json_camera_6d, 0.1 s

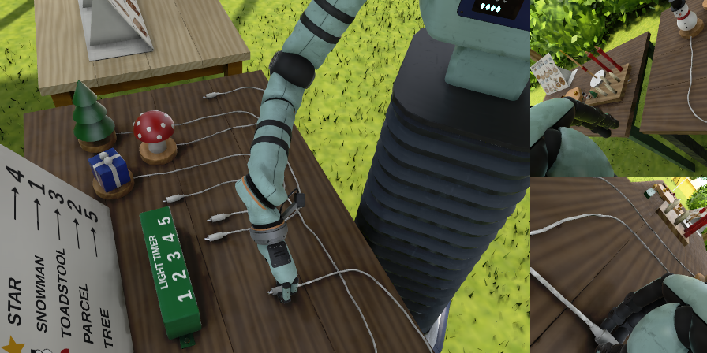R 32 208 842, -4 68 74, 34 70 -63, 8, tips 12 28 104, 20 49 105, 5 48 105. L 465 110 556, -3 67 74, 40 -67 63, 81, tips 13 10 103, 18 -89 104, 3 -90 105. Base. Camera 777, 3 -67 -74
{"right": {"position": [0.032, 0.208, 0.842], "rotation": [0.939, -0.229, 0.258, 0.343, 0.700, -0.627], "gripper": 0.008, "thumb": [0.012, 0.028, 0.104], "index": [0.020, 0.049, 0.105], "middle": [0.005, 0.048, 0.105]}, "left": {"position": [0.465, 0.110, 0.556], "rotation": [-0.916, -0.315, 0.249, 0.401, -0.669, 0.626], "gripper": 0.081, "thumb": [0.013, 0.010, 0.103], "index": [0.018, -0.089, 0.104], "middle": [0.003, -0.090, 0.105]}, "base": [0.000, 0.000, 0.000]}

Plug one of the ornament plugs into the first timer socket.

{"right": {"position": [0.018, 0.198, 0.826], "rotation": [0.939, -0.229, 0.258, 0.343, 0.700, -0.627], "gripper": 0.000, "thumb": [0.013, 0.041, 0.100], "index": [0.018, 0.042, 0.103], "middle": [0.004, 0.042, 0.102]}, "left": {"position": [0.465, 0.110, 0.555], "rotation": [-0.916, -0.315, 0.249, 0.400, -0.668, 0.627], "gripper": 0.081, "thumb": [0.013, 0.010, 0.103], "index": [0.018, -0.089, 0.104], "middle": [0.003, -0.090, 0.105]}, "base": [0.000, 0.000, 0.000]}
